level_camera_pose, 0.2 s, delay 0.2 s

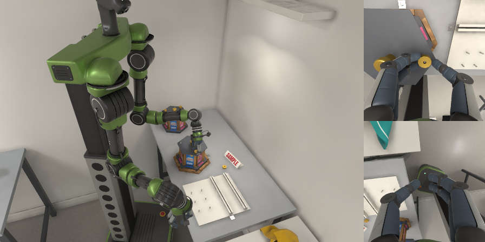R -6 964 542, -11 99 -3, -94 -11 -33, 16, tips 0 -17 145, 12 16 146, -12 16 147. L 99 1008 1035, 0 100 0, 24 0 -97, 24, tips 0 24 144, 12 -16 147, -12 -18 146. Base. Camera 2020, 0 60 80, 100 -1 0
R499741386489599497406489467016t500500500i500500500m500500500 L525752509500600500524500403024t500500500i500500500m500500500 B500500500

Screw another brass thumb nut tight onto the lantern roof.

L529747509500600500523501403034t500503501i500489500m500492500
